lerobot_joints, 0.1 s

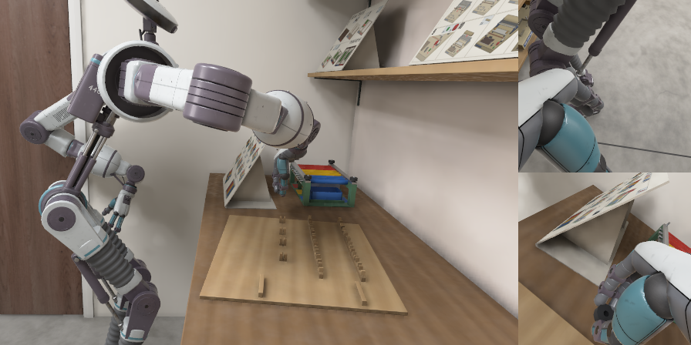R joints 109 86 -97 125 107 -50 -44, 503 -316 933, -1 0 -100, 29 96 0, 20, tips 22 38 153, 34 77 154, 9 79 154. L joints -34 35 8 128 50 -87 -61, -4 355 619, -53 33 -78, -1 92 40, 119, tips 21 14 152, 30 -130 154, 6 -130 154. Torso joints 454. Base. Camera -115 -1417 1280, 42 88 -23, 91 -42 6
{"right_j1.pos": 109.1, "right_j2.pos": 85.7, "right_j3.pos": -97.0, "right_j4.pos": 125.3, "right_j5.pos": 106.9, "right_j6.pos": -49.9, "right_j7.pos": -44.0, "right_grip.pos": 17, "right_thumb_x.pos": 21.6, "right_thumb_y.pos": 37.9, "right_thumb_z.pos": 152.6, "right_index_x.pos": 33.5, "right_index_y.pos": 77.1, "right_index_z.pos": 154.0, "right_middle_x.pos": 8.6, "right_middle_y.pos": 78.9, "right_middle_z.pos": 154.3, "left_j1.pos": -34.4, "left_j2.pos": 35.3, "left_j3.pos": 7.9, "left_j4.pos": 128.1, "left_j5.pos": 49.5, "left_j6.pos": -86.9, "left_j7.pos": -61.5, "left_grip.pos": 100, "left_thumb_x.pos": 21.4, "left_thumb_y.pos": 13.5, "left_thumb_z.pos": 151.9, "left_index_x.pos": 29.9, "left_index_y.pos": -129.6, "left_index_z.pos": 153.6, "left_middle_x.pos": 5.8, "left_middle_y.pos": -130.1, "left_middle_z.pos": 154.5, "t1.pos": 453.6, "forward.pos": 0.0, "left.pos": 0.0, "turn_left.pos": 0.0}

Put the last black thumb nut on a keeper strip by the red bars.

{"right_j1.pos": 113.6, "right_j2.pos": 78.0, "right_j3.pos": -100.7, "right_j4.pos": 122.8, "right_j5.pos": 105.4, "right_j6.pos": -48.6, "right_j7.pos": -38.9, "right_grip.pos": 4, "right_thumb_x.pos": 22.6, "right_thumb_y.pos": 54.9, "right_thumb_z.pos": 147.6, "right_index_x.pos": 32.5, "right_index_y.pos": 70.2, "right_index_z.pos": 152.1, "right_middle_x.pos": 8.1, "right_middle_y.pos": 69.9, "right_middle_z.pos": 151.3, "left_j1.pos": -34.4, "left_j2.pos": 35.3, "left_j3.pos": 7.9, "left_j4.pos": 127.9, "left_j5.pos": 49.6, "left_j6.pos": -86.8, "left_j7.pos": -61.6, "left_grip.pos": 100, "left_thumb_x.pos": 21.3, "left_thumb_y.pos": 13.5, "left_thumb_z.pos": 151.9, "left_index_x.pos": 29.9, "left_index_y.pos": -129.6, "left_index_z.pos": 153.6, "left_middle_x.pos": 5.8, "left_middle_y.pos": -130.1, "left_middle_z.pos": 154.5, "t1.pos": 454.7, "forward.pos": -0.2, "left.pos": 0.2, "turn_left.pos": 0.0}
